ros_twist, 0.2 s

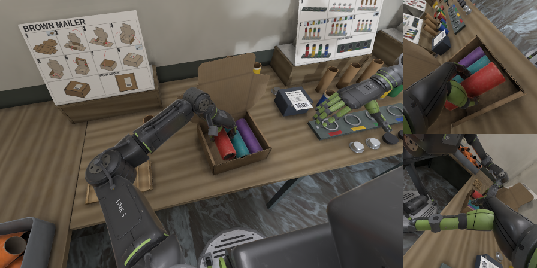R 373 -323 205, -3 20 -98, -9 98 20, 96, tips 106 -16 70, 22 113 121, 4 117 123, -13 115 119, -30 108 100. L 472 28 92, -1 11 -99, -9 99 11, 49, tips 15 -14 125, 24 -78 126, 6 -78 125, -10 -43 56, -22 -41 51. Base. Camera 82 173 686, 58 -10 -81, -21 -98 -3

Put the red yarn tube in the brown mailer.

right_twist: {linear: {x: 0.000, y: 0.000, z: 0.000}, angular: {x: 0.00, y: 0.00, z: 0.00}}
right_gripper: {position: 0.096}
right_thumb: {thumb_x: 0.000, thumb_y: 0.000, thumb_z: 0.000}
right_index: {index_x: 0.000, index_y: 0.000, index_z: 0.000}
right_middle: {middle_x: 0.000, middle_y: 0.000, middle_z: 0.000}
right_ring: {ring_x: 0.000, ring_y: 0.000, ring_z: 0.000}
right_little: {little_x: 0.000, little_y: 0.000, little_z: 0.000}
left_twist: {linear: {x: 0.011, y: 0.000, z: -0.153}, angular: {x: 0.00, y: 0.00, z: 0.00}}
left_gripper: {position: 0.035}
left_thumb: {thumb_x: 0.000, thumb_y: 0.000, thumb_z: 0.000}
left_index: {index_x: 0.000, index_y: 0.000, index_z: 0.000}
left_middle: {middle_x: 0.000, middle_y: 0.000, middle_z: 0.000}
left_ring: {ring_x: 0.000, ring_y: 0.000, ring_z: 0.000}
left_little: {little_x: 0.000, little_y: 0.000, little_z: 0.000}
cmd_vel: {linear: {x: 0.000, y: 0.000}, angular: {z: 0.00}}
